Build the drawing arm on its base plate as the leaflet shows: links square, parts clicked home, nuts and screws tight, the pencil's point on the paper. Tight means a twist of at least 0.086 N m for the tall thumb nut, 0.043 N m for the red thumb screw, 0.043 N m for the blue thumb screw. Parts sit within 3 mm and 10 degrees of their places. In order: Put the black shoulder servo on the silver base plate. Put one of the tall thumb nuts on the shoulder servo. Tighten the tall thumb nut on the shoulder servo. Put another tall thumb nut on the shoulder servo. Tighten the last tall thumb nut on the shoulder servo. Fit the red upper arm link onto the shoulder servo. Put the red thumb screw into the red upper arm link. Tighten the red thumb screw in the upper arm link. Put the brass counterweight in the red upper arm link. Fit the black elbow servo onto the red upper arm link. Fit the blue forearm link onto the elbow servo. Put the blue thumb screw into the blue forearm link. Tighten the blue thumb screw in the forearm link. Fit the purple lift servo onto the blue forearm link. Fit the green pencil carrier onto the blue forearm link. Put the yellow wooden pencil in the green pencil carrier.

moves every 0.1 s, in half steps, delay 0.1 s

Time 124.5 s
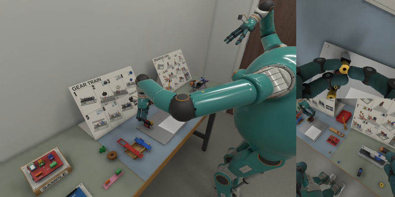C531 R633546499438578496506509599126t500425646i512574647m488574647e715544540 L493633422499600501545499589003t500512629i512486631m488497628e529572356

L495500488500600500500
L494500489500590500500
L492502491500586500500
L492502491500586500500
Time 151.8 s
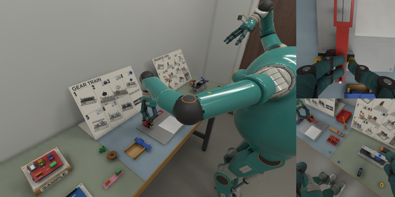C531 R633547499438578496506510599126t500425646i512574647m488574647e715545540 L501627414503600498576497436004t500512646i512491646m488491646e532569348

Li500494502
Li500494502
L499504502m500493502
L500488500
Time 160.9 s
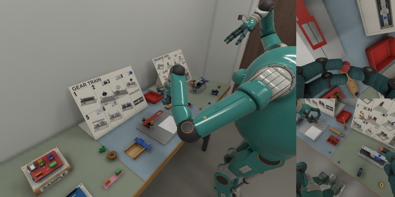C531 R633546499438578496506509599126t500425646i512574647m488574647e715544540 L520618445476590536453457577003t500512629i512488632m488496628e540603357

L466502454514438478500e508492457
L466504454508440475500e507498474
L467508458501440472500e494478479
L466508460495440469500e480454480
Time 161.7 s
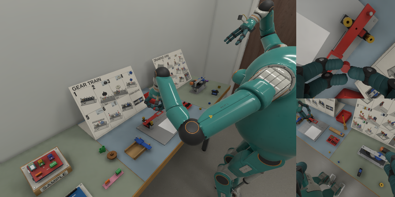C531 R633546499438578496506509599126t500425646i512574647m488574647e715544540 L506621425489598518401488502003t500512629i512488632m488496628e536588348

L469516465482444471500e481450510
L472518468483452477500e485470514
L478522473486464483500e492486512
L491516486492480491500e495494506
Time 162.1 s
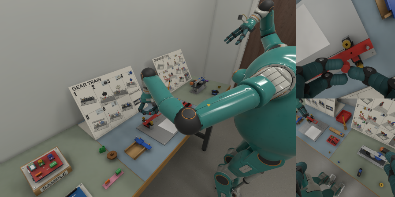C531 R633546499438578496506509599126t500425646i512574647m488574647e715544540 L500624418502600506406504467003t500512629i512488632m488496628e533581350

L495500496
hold
hold
L500502500
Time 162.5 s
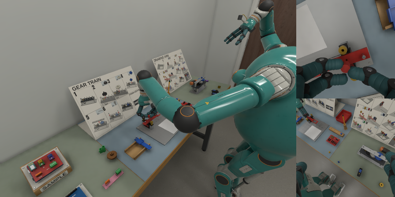C531 R633546499438578496506509599126t500425646i512574647m488574647e715544540 L499626417506600503409507458003t500512629i512489632m488496628e532580351

L500506500
L500508503
L500508503
L500508500
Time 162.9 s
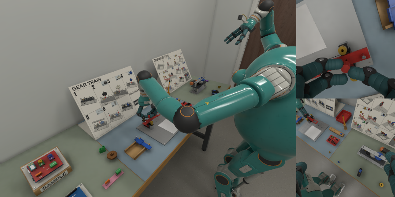C531 R633546499438578496506509599126t500425646i512574647m488574647e715544540 L499627417506600503409507459003t500512629i512489632m488496628e533581351

L500508500
L500508500
L500506500
L502506501
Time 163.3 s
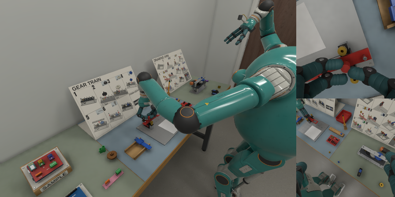C531 R633546499438578496506509599126t500425646i512574647m488574647e715544540 L499628417506600503409507459003t500512629i512489632m488496628e533581351

L500506503
L500506500
L500506500
L500504500
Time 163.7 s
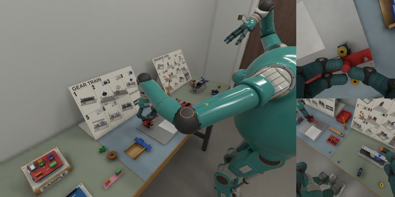C531 R633546499438578496506509599126t500425646i512574647m488574647e715544540 L499630417506600503409507459003t500512629i512488632m488496628e533582351

L500506500
L500506500
L500506500
L500500500
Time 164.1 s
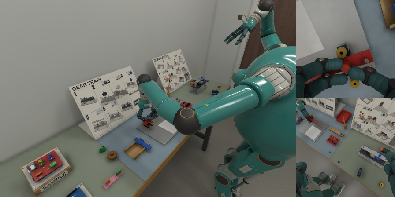C531 R633546499438578496506509599126t500425646i512574647m488574647e715544540 L499631417506600503409507459003t500512629i512488632m488496628e533582351

hold
hold
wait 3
L503500500503544503500t500497499i500506496m500499501
L504500501505590504500t500499500i500505497m500498501
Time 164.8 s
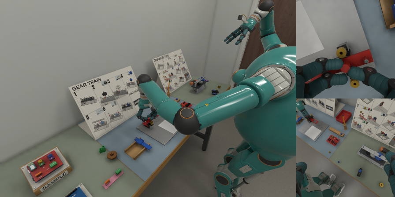C531 R633546499438578496506509599126t500425646i512574647m488574647e715544540 L499631417506600503408507462003t500512629i512488632m488496628e533582351

L506500500505606504500
L504500498505606504500t500498499i500506497m500499500
L505500497503608505500t500497499
L504500495503608505500t500496498i500507496m500501499
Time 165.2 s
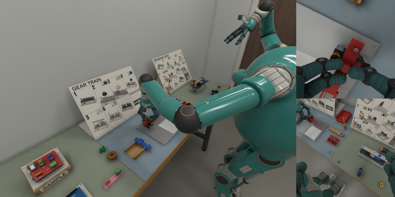C531 R633546499438578496506509599126t500425646i512574647m488574647e715544540 L500631417503600501413502549004t500512630i512489631m488494629e533579350

L502500494503608503500
L501500493502606504500t500495497m500502499
L500500494502606504500
L498500493500600503500m500501500
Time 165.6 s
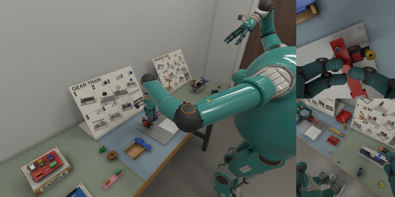C531 R633546499438578496506509599126t500425646i512574647m488574647e715544540 L501631416501600501466500594003t500512630i512489631m488496628e533577348

L498500496499562502500
L497500497500522500500
hold
hold
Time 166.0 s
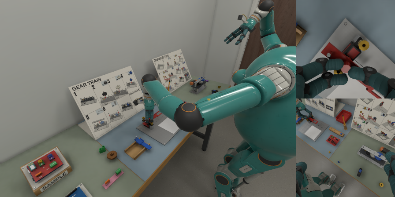C531 R633546499438578496506509599126t500425646i512574647m488574647e715544540 L501631415500600500504500600003t500512630i512489631m488496628e533576348

L498500499499478502500t500496498i500505497
L497500500499452502500t500499499i500502499
L496500502500426500500t500501500i500499500m500499500
L497500503500408500500t500502500i500498500m500498500e500516506
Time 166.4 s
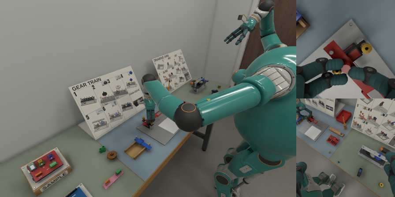C531 R633546499438578496506509599126t500425646i512574647m488574647e715544540 L501631416500600500481500598003t500513630i512489631m488496628e533576348

L496500505500400500500t500504500i500496500m500496500
L495502503500398500500t500504500i500495500m500495500
L496500502499398502500i500497500m500495500
L497500503497400500500t500501500m500493502
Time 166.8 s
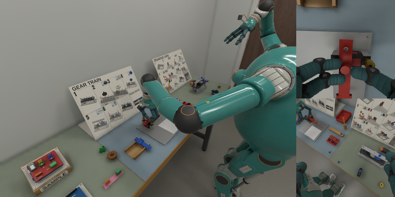C531 R633546499438578496506509599126t500425646i512574647m488574647e715544540 L500631416500600500414500551012t500517630i512484631m488491628e533579349

L496500502498400499500t500499500
L494500500500400500500i500501500
L496500499499400502500m500498501
L496500499499408502500i500501499e503516505
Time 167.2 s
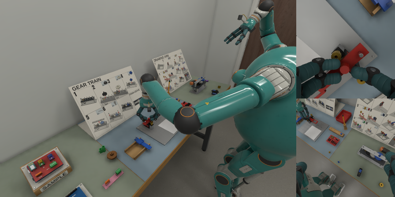C531 R633546499438578496506509599126t500425646i512574647m488574647e715544540 L499631416500600500401500487014t500516630i512484631m488486630e533581350

L497500500500442500500m500499500
Lm500499500
hold
L500500500500500500500
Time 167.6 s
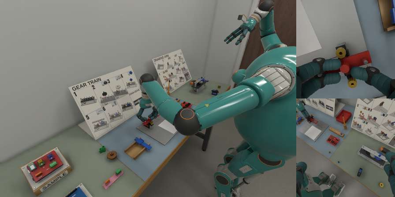C531 R633546499438578496506509599126t500425646i512574647m488574647e715544540 L499631416500600500411500453014t500516630i512485630m488485630e533583351

hold
Lt500495499i500504500m500504500
Li500505500m500505500
L500500500500502500500t500495500m500505500
Lt500496500i500499500m500505500
L500502500500502500500t500502500m500505500
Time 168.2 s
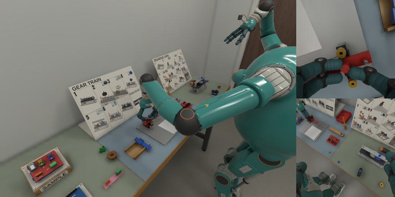C531 R633546499438578496506509599126t500425646i512574647m488574647e715544540 L499631417500600500411500454006t500512630i512488631m488490631e533583351

L500502500500504500500m500505500
L500502500500510500500t500499499i500503499m500501499
L502500501500546500500t500494497i500506498m500502498
L504500501500588500500t500490495i500508496m500504496
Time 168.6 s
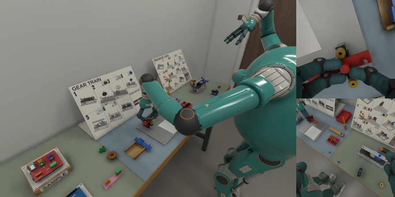C531 R633546499438578496506509599126t500425646i512574647m488574647e715544540 L499631417500600500410500457006t500513629i512486631m488494630e533583351

L506500500500606500500i500508496
L506500500501608498500t500492495i500509495m500504498
L505500497501608498500
L507500495501610498500t500491495i500511495m500502500
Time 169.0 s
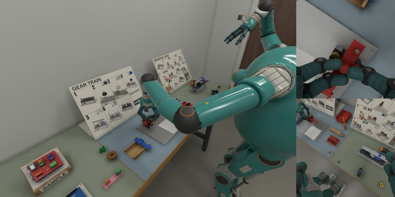C531 R633546499438578496506509599126t500425646i512574647m488574647e715544540 L500631417500600500408500538001t500510629i512487631m488498627e533579350

L505500494500610500500
L504500493500608500500
L502500491501608498500t500490494i500511494
L501500490501602498500
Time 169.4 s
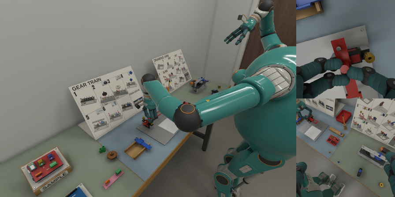C531 R633546499438578496506509599126t500425646i512574647m488574647e715544540 L501631416500600500466500594000t500510629i512487631m488499627e533577349

L499500492500564500500
L500500494500522500500
hold
hold
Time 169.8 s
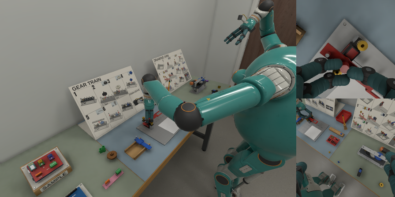C531 R633546499438578496506510599126t500425646i512574647m488574647e715544540 L501631416500600500505500600000t500510629i512487631m488499627e533576348

L498500496500476500500t500493496i500508496
L498500496500452500500t500497499i500503499
L498500499499426502500t500501500i500499500m500499500e503512500
L497500500497408500500t500502500i500497500m500497500
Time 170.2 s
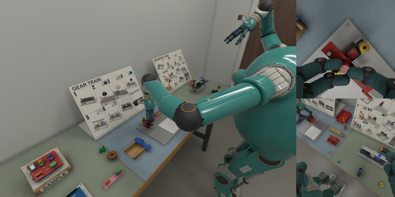C531 R633546499438578496506510599126t500425646i512574647m488574647e715544540 L501631416500600501488500599000t500511630i512487631m488499627e533576348

L497500500498400499500t500503499i500496500m500496500
L496500502499398502500t500504499i500495500m500495500
L496502502499398502500t500504499i500498499m500490502
L496500502500398500500i500501500m500491503
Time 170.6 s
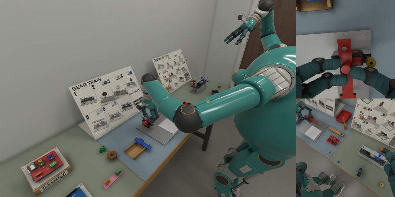C531 R633546499438578496506509599126t500425646i512574647m488574647e715544540 L500631416500600500425500567007t500514630i512484631m488496627e533578349

L496500502500398500500t500501500i500502499m500492503
L493500502499400502500
L494500500499400502500e502518507
L496500499500408500500
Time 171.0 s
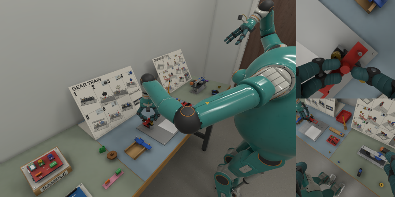C531 R633546499438578496506509599126t500425646i512574647m488574647e715544540 L499631417500600500400500496014t500517629i512484631m488486630e533580350

L497500500500442500500
hold
L500500500
L500502500500500500500
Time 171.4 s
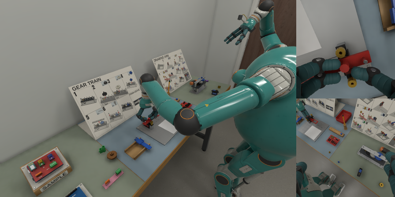C531 R633546499438578496506509599126t500425646i512574647m488574647e715544540 L498631417500600500412500453014t500517629i512485630m488486630e533583351

Lt500495500i500504500m500504500
Lt500494500i500505500
L501500498500502500500i500505500m500505500
L500500500500504500500t500496500i500499500m500505500
Lt500502500m500505500
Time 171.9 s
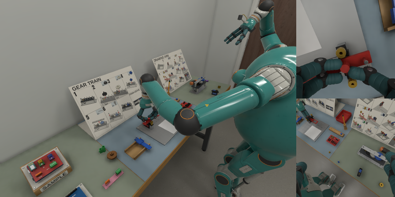C531 R633546499438578496506509599126t500425646i512574647m488574647e715544540 L499631417500600500411500454007t500512629i512487631m488489630e533583351

L500500500500502500500t500502500m500505500
L500500500500510500500t500499499i500503499m500500499
L503500500500548500500t500494497i500506498m500502498
L504500501501588498500t500490495i500509496m500504497
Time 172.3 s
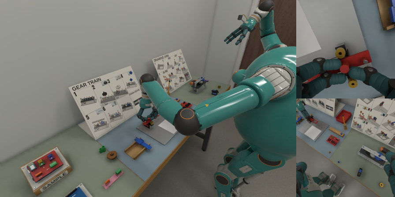C531 R633546499438578496506509599126t500425646i512574647m488574647e715544540 L498631417500600500409500457006t500513629i512486631m488494630e533583351

L504500501501604498500t500491495i500509496m500506497
L506500500500608500500t500491494
L507500498500610500500t500491494i500510495
L507500495501608498500t500490494i500511495m500502499
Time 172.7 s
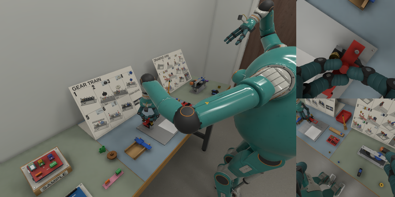C531 R633546499438578496506509599126t500425646i512574647m488574647e715544540 L499631417500600500408500539000t500510629i512487631m488499627e533579350

L505500494501608498500
L507500492500610500500
L505500491500610500500
L502502491501602498500
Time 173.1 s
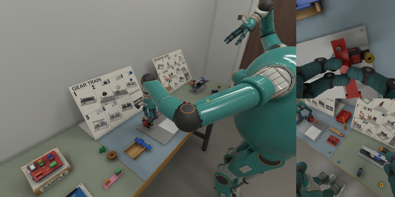C531 R633546499438578496506509599126t500425646i512574647m488574647e715544540 L500631416500600500456500590000t500510629i512487631m488499627e532577349

L502502491501562498500
L501500493500520500500
hold
hold
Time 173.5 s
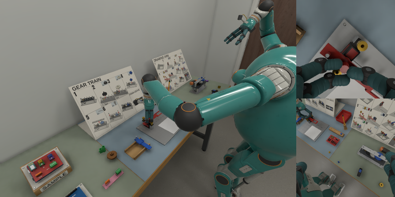C531 R633546499438578496506510599126t500425646i512574647m488574647e715544540 L501631416500600500504500600000t500510630i512487631m488499627e533576348

L500500494500478500500t500492496i500508496
L500500497500452500500t500497499i500503499
L498500499498428499500t500501500i500499500m500499500e502514504
L498502499498408499500t500502500i500497500m500497500
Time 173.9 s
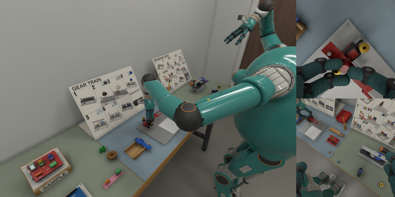C531 R633546499438578496506510599126t500425646i512574647m488574647e715544540 L501631416500600500488500599000t500511630i512487632m488500627e533576348

L497502500499398502500t500503499i500496500m500496500
L496502502499396502500t500504499i500495500m500495500
L496500502499398502500t500504499i500498499m500490502
L496500502500400500500i500501499m500490503
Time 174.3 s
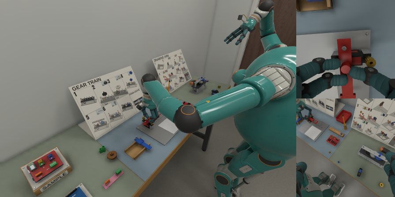C531 R633546499438578496506509599126t500425646i512574647m488574647e715544540 L500631416500600500425500566007t500514630i512484632m488496627e533579349

L496500502500400500500t500501500m500492503
L494500500498398499500
L494500500498400499500m500498501
L494500500499408502500
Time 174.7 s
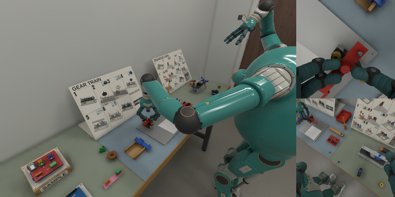C531 R633546499438578496506509599126t500425646i512574647m488574647e715544540 L499631417500600500400500496014t500517629i512485631m488487630e533581350

L496500499499442502500m500499501
L500500500500480500500
hold
L500500500500500500500
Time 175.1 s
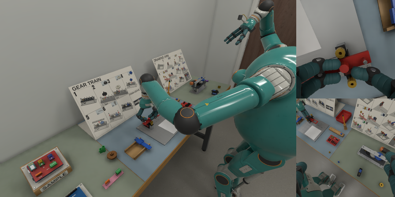C531 R633546499438578496506509599126t500425646i512574647m488574647e715544540 L498631416500600500412500453014t500517629i512485631m488486631e533582351

Lt500496500i500504500m500504500
L500500500t500495500i500505500m500505500
L500500500500502500500t500495500i500505500m500505500
Lt500496500i500500499m500505500
